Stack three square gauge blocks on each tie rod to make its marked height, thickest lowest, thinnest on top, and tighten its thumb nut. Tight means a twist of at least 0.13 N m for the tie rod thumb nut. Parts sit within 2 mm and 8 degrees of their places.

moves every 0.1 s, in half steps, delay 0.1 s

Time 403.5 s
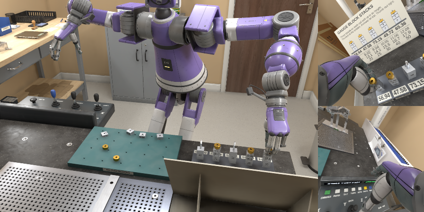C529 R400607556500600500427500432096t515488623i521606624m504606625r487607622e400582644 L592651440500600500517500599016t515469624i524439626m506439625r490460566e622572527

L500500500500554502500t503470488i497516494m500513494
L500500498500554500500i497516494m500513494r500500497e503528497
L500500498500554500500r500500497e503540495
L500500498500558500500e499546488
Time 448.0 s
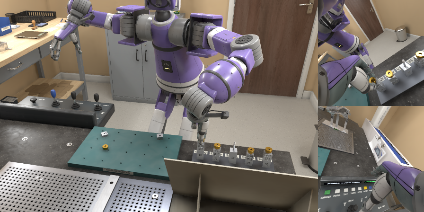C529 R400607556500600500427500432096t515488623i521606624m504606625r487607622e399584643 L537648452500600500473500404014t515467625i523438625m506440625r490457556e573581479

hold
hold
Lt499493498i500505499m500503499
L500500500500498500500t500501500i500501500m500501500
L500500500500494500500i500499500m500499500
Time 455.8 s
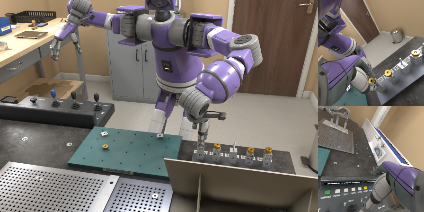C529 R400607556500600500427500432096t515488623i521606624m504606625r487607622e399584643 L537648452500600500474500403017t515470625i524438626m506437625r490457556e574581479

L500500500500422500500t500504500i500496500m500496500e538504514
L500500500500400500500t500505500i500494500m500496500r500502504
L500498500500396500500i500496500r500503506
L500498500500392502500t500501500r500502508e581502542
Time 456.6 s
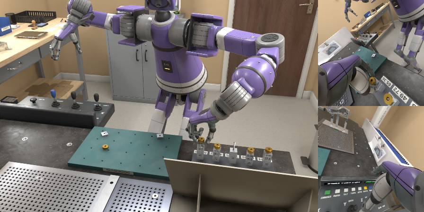C529 R400607556500600500427500432096t515488623i521606624m504606625r487607622e399584643 L537648452502600500594498465027t514474625i524432626m507432625r490460565e602584496

L500500500498396502500
L500500502498406502500
L498498502498412502500
L498498500498420500500
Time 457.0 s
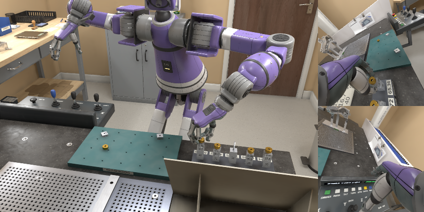C529 R400607556500600500427500432096t515488623i521606624m504606625r487607622e399584643 L537648452501600501593499537027t514474625i524432626m507432625r490460566e613588508

L498500500498418500500
L498498500498420500500
L498500502500416500500
L498500500500414500500
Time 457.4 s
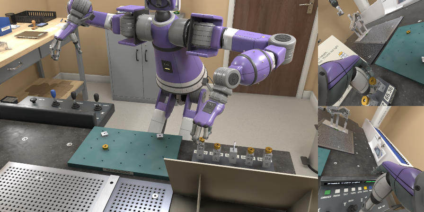C529 R400607556500600500427500432096t515488623i521606624m504606625r487607622e399584643 L537648452500600501555499584027t514474625i524432626m507432625r490460566e615589510

L500498498498406500500e470484457
L500498498498402500500e452472437
L498500498500396500500
L500500500502394498500e417464420
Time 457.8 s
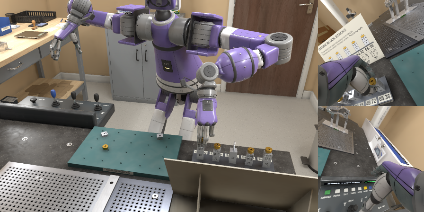C529 R400607556500600500427500432096t515488623i521606624m504606625r487607622e400584643 L537648452498600500485500599027t514474625i524432626m507432625r490460566e605584498

L500500500502392498500
L500498500499394496500
L500500502502396498500
L500502502503394497500e424496459
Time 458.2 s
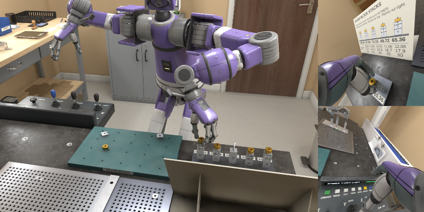C529 R400607556500600500427500432096t515488623i521606624m504606625r487607622e399584643 L537648452498600499418499558027t514474625i524432626m507432625r490460566e587581485

L500500502503402497500
L498500502502442498500
L498500500502482500500
hold
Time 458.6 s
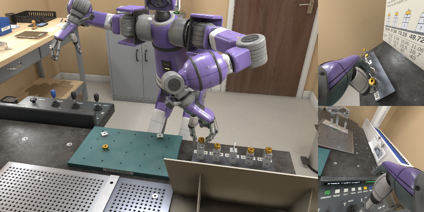C529 R400607556500600500427500432096t515488623i521606624m504606625r487607622e399584643 L537648452500600500401500515027t514474625i524432626m507432625r490460566e579581481

hold
Lt501495500i500504500m500504500
L500500500500502500500t501493500i500506500m500505500
L500500502500504500500i500506500m500505500
L500502502500506500500i500506500m500506500
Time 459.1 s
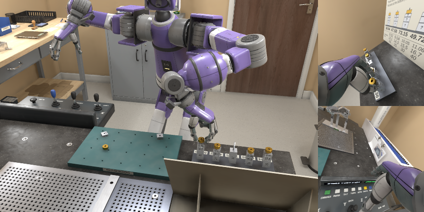C529 R400607556500600500427500432096t515488623i521606624m504606625r487607622e399584643 L537648452499600500401499516019t515470625i524437626m507436626r490460566e579581481

L502502500500506500500t500499499i500502500m500506500
L502502500500514500500t500497499i500502499m500501499
L500502500500548500500t500491497i499504498m499502498r500500499
L500502500500584500500t501485496i499506498m499503498r500500497e546492523
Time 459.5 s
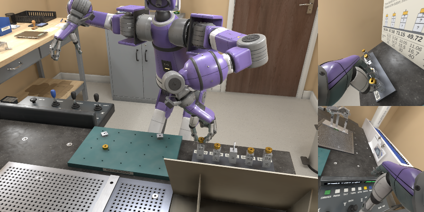C529 R400607556500600500427500432096t515488623i521606624m504606625r487607622e399584643 L537648452499600500404500527017t516470625i524439626m507439625r490460566e582581482

L502500500500602500500t501482495i499508498m500506498
L502500500500604500500r500500497
L502500500500604500500t500484495r500500497
L502500500500604502500
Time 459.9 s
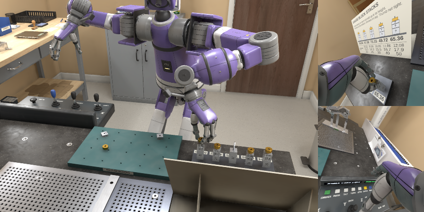C529 R400607556500600500427500432096t515488623i521606624m504606625r487607622e399584643 L537648452500600501449499586013t517468625i525439626m506439625r490460563e598582492

L500500500498606502500t499485495r500500497
L500500500498606502500
L500500498500598502500i498508497r500499497
L500502498500592502500
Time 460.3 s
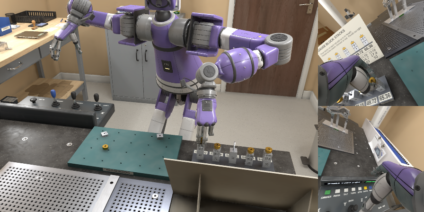C529 R400607556500600500427500432096t515488623i521606624m504606625r487607622e400584643 L537648452501600501525499597013t516467624i525439626m507439625r490460559e613588507

L500502500500588502500
L502500500500582502500i498507498m499506497r500499498
L502500498500582502500
L500502498498582500500
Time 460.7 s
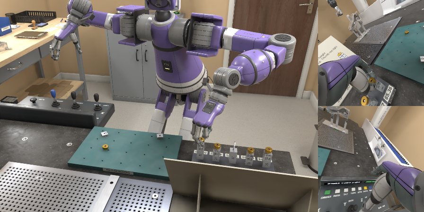C529 R400607556500600500427500432096t515488623i521606624m504606625r487607622e399584643 L537648452500600501578499562013t515467624i524439625m506439625r490458557e615589510

L500500498498582500500r500499499
L500500498500586500500
L500500498502596500500e455480442
L500500498500604500500
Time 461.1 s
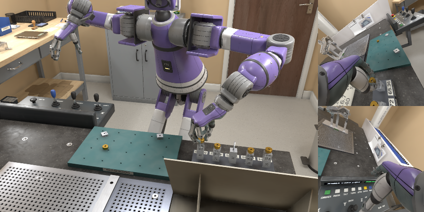C529 R400607556500600500427500432096t515488623i521606624m504606625r487607622e399584643 L537648452500600500600500503013t516467624i524439626m506439625r490457556e608586501

L498500498500604500500
L498500500500608500500e417486430
L498500500502608498500
L498500500500608498500
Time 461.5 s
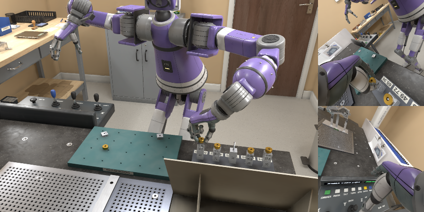C529 R400607556500600500427500432096t515488623i521606624m504606625r487607622e399584643 L537648452499600500573500432013t516467624i524439626m506439625r490457556e592584488

L498500500500608498500e417494454
L498500500499608496500e421482464
L498500500499606496500
L500500500499586496500
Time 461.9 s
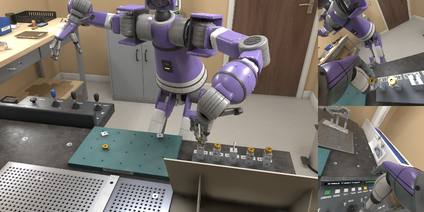C529 R400607556500600500427500432096t515488623i521606624m504606625r487607622e399584643 L537649452499600499500499400013t516467624i524439626m506439625r490457556e576582480

L500500500501544496500t498485495i499509497
hold
L500500502500502498500
hold
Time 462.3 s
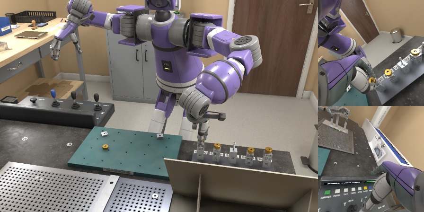C529 R400607556500600500427500432096t515488623i521606624m504606625r487607622e399584643 L537649452500600500472500404013t515467624i524440625m506439625r490457556e573582479

hold
Lt499492498i499504499m500503499
L500498500500498498500t500499500i500501500m500501500
L500498500500496498500t500501500i500499500m500499500
L500500500500486500500t500501500i500498500m500498500e505494503
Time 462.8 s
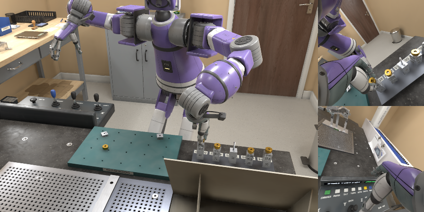C529 R400607556500600500427500432096t515488623i521606624m504606625r487607622e399584643 L537648452500600500473500404015t515469625i525439626m506439625r490457556e574582479

L500500500500450500500t500502500i500498500m500498500
L500500500500414500500t500502500i500497500m500497500
L502500500500400500500t500505499i499494499m500495500r500501503e561504526
L502500500500396500500m500496500r500501505
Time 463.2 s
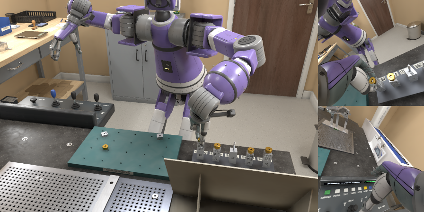C529 R400607556500600500427500432096t515488623i521606624m504606625r487607622e399584643 L537648452500600500519500402020t515471625i525436626m506436625r490457556e582582482

L500498500500396500500t500503500i499497500r500501506
L502500502500394500500m501499500r500501506e585504553
L502500502498394502500r500501505
L500500500498394502500t500499500r500501504
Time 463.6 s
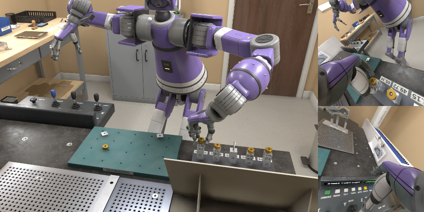C529 R400607556500600500427500432096t515488623i521606624m504606625r487607622e399584643 L537648452502600500583499444028t515475624i524432625m506432625r490459563e599583493

L500498500498396502500
L500498500500398500500
L500500502500406500500
L500500502498414500500
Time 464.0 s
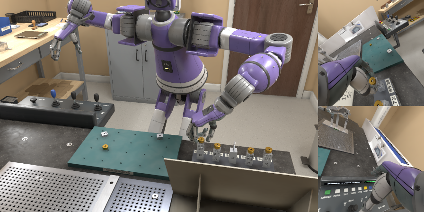C529 R400607556500600500427500432096t515488623i521606624m504606625r487607622e399584643 L537648452501600501598498518027t515474624i524432625m507432625r490460566e612587506

L498500500498418500500
L498498500498420502500
L498498500498420500500
L500500500500416500500
